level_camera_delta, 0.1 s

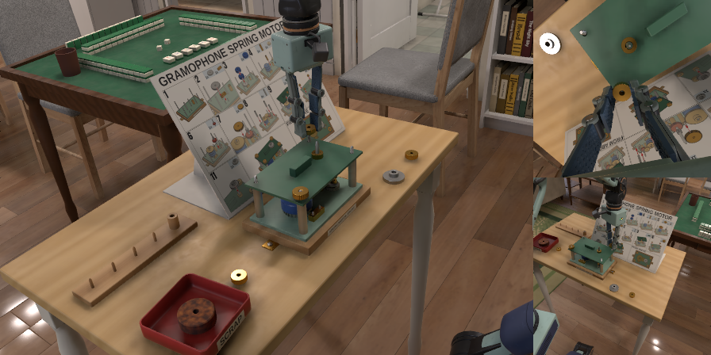R 35 471 942, 1 100 0, -83 1 -56, 25. Camera 611, -5 53 85, 100 10 0

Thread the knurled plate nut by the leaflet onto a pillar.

R500501501500500500491
